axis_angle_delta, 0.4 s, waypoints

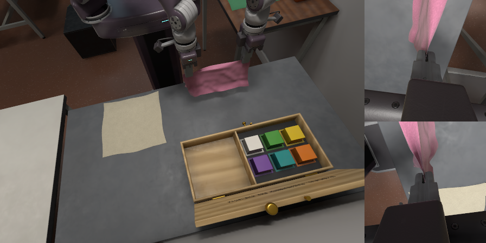R 349 105 952, -1 0 -100, 100 1 -1, 2. L 345 327 951, 0 0 -100, -100 0 0, 2. Base. Camera 825 37 1475, -47 0 -88, 20 97 -10

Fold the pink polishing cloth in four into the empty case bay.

right position: 1.2 -0.1 -1.0; rotation: -0.80 -0.14 -0.58 0.8; gripper: 0.6
left position: 1.3 0.1 -1.0; rotation: 0.82 0.24 0.51 0.8; gripper: 0.0
base: 0.0 0.0 0.0
